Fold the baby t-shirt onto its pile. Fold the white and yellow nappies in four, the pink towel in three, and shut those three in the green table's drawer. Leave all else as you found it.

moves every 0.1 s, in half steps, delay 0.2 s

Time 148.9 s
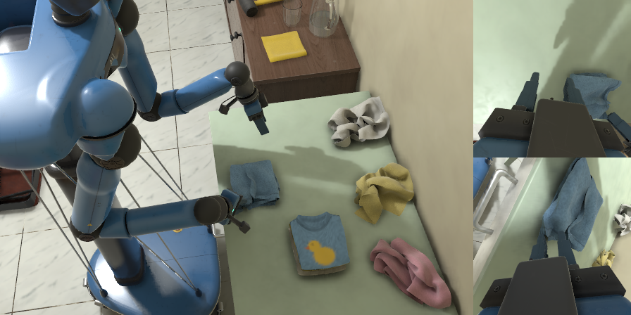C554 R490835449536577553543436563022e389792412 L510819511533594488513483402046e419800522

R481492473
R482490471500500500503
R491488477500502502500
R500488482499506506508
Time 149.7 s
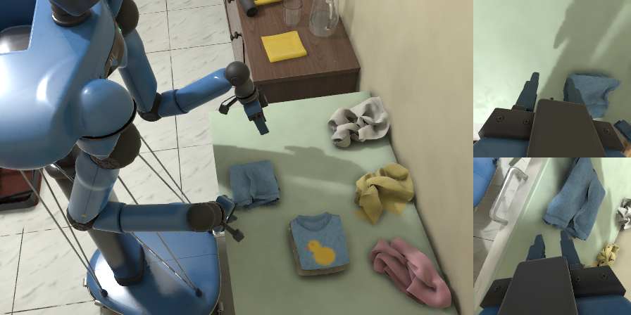C554 R487831440536579551549438561030e387791419 L510819511533594488513483402046e419800522

R508484487495528520500
R508484487496530518505
R507486489498530516500
R507488493500526514500
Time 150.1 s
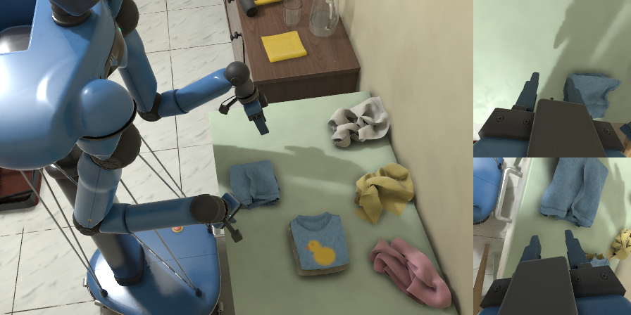C554 R489827437533586540570450550050e392794416 L510819511533594488513483402046e419800522

R504494497501516508500
R500498498
hold
hold
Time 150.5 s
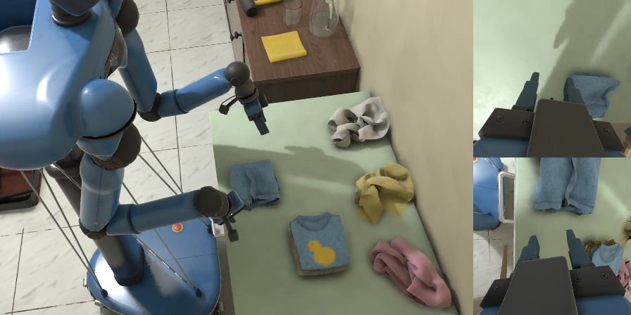C554 R490825436532588535581456538050e394795415 L510819511533594488513483402046e419800522

L500498502
R500492500e500494498 L500492500e502494500
R500482500e500482498 L500482500e502482500
R500470500e500468498 L500470500e500468500
